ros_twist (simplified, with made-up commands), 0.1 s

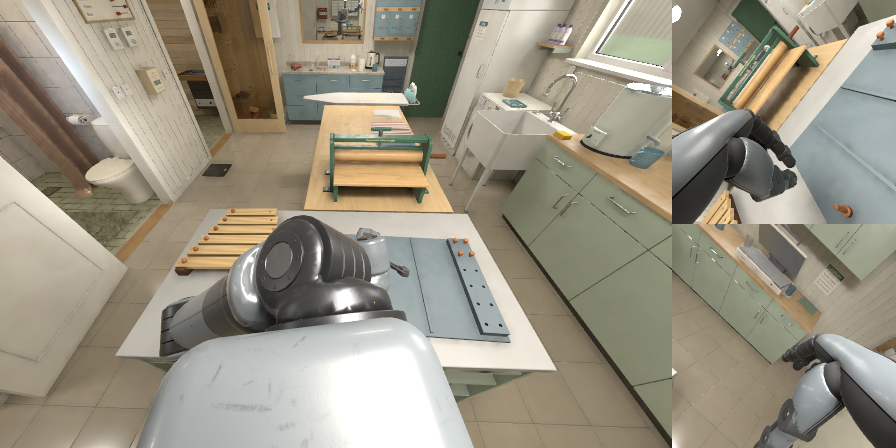R 585 -68 490, 0 0 -100, 100 0 0, 96, tips 17 -13 122, 29 106 123, 6 107 125, -18 107 121. L 200 490 188, -10 21 -97, -36 -92 -16, 0, tips 17 -37 123, 24 -56 125, 6 -44 75, -13 -40 67. Base. Head 83 45. Camera 60 81 739, 9 71 -70, 99 -12 0

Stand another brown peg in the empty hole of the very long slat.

right_twist: {linear: {x: 0.000, y: 0.000, z: 0.000}, angular: {x: 0.00, y: 0.00, z: 0.00}}
right_gripper: {position: 0.096}
right_thumb: {thumb_x: 0.000, thumb_y: 0.000, thumb_z: 0.000}
right_index: {index_x: 0.000, index_y: 0.000, index_z: 0.000}
right_middle: {middle_x: 0.000, middle_y: 0.000, middle_z: 0.000}
right_ring: {ring_x: 0.000, ring_y: 0.000, ring_z: 0.000}
left_twist: {linear: {x: -0.019, y: 0.031, z: -0.066}, angular: {x: -0.28, y: -0.54, z: 0.24}}
left_gripper: {position: 0.000}
left_thumb: {thumb_x: 0.000, thumb_y: 0.000, thumb_z: 0.000}
left_index: {index_x: 0.000, index_y: 0.000, index_z: 0.000}
left_middle: {middle_x: 0.000, middle_y: 0.000, middle_z: 0.000}
left_ring: {ring_x: 0.000, ring_y: 0.000, ring_z: 0.000}
cmd_vel: {linear: {x: 0.000, y: 0.000}, angular: {z: 0.00}}
head: {pan: 0.00, tilt: 0.00}
